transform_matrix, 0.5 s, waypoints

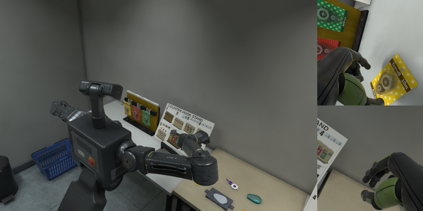R 470 -323 1058, 49 -6 -87, 86 -11 50, 11, tips 15 34 124, 24 60 126, 6 60 125, -10 40 66, -21 39 60. L 424 366 816, 22 37 -90, -86 50 -1, 42, tips 14 -8 124, 15 -87 126, 6 -44 74, -10 -41 66, -22 -39 59. Base. Camera -482 -736 1829, 69 54 -47, 64 -77 5
right matrix: 0.122 0.861 0.494 0.470 0.993 -0.106 -0.060 -0.323 0.001 0.498 -0.867 1.058; gripper: 0.011; thumb: 0.015 0.034 0.124; index: 0.024 0.060 0.126; middle: 0.006 0.060 0.125; ring: -0.010 0.040 0.066; little: -0.021 0.039 0.060
left matrix: -0.449 -0.865 0.224 0.424 -0.783 0.502 0.367 0.366 -0.430 -0.010 -0.903 0.816; gripper: 0.042; thumb: 0.014 -0.008 0.124; index: 0.015 -0.087 0.126; middle: 0.006 -0.044 0.074; ring: -0.010 -0.041 0.066; little: -0.022 -0.039 0.059
base: 0.000 0.000 0.000

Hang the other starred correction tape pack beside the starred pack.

right matrix: 0.122 0.861 0.494 0.470 0.993 -0.106 -0.060 -0.323 0.001 0.497 -0.868 1.058; gripper: 0.012; index: 0.024 0.061 0.126; little: -0.021 0.039 0.059
left matrix: -0.457 -0.865 0.207 0.426 -0.786 0.502 0.361 0.366 -0.416 0.003 -0.909 0.777; gripper: 0.043; thumb: 0.015 -0.008 0.124; little: -0.021 -0.039 0.059
